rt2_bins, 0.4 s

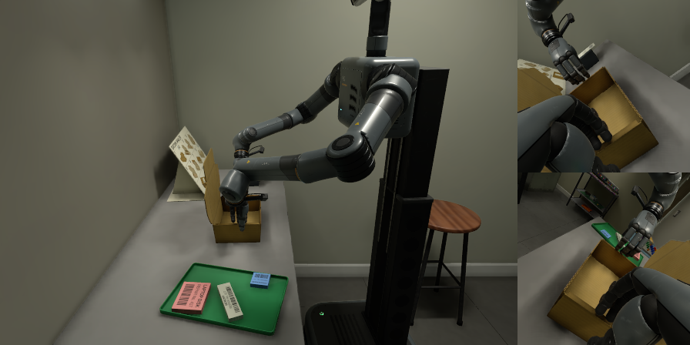R 498 -156 911, 2 7 -100, 10 99 7, 28, tips 17 24 123, 25 68 124, 6 70 124, -15 70 121. L 510 126 910, 0 -6 -100, 0 100 -6, 29, tips 16 -24 123, 26 -69 125, 6 -69 124, -15 -70 121. Base. Camera 490 1115 1462, -4 -94 -35, -100 5 -2

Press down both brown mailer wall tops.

0 128 128 120 128 128 128 176 128 128 128 128 129 128 128 128 128 128 128 128 128 128 120 127 129 126 177 128 128 128 128 128 128 128 127 128 128 128 128 128 128 128
